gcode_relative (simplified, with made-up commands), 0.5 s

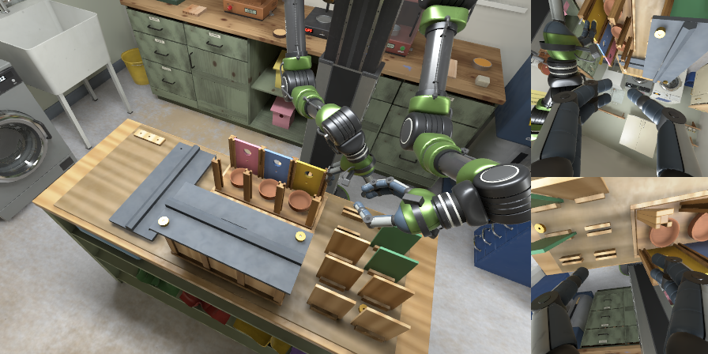R 459 189 233, -8 0 -100, 0 -100 0, 88, tips 0 -53 145, 12 52 147, -12 52 147. L 635 235 424, -30 -76 -58, 95 -18 -25, 21, tips 0 20 146, 12 -18 146, -12 -19 146. Base. Camera 1056 195 936, -56 -27 -78, -47 88 4

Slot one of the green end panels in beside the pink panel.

T1 G91 G1 X0.5 Y1.3 Z0.0 A-0.1 B0.0 C0.0 S88.6
T2 G91 G1 X-0.1 Y0.9 Z-0.1 A0.0 B0.0 C0.0 S21.3
M100 (base) -5.3 129.3 -3.1
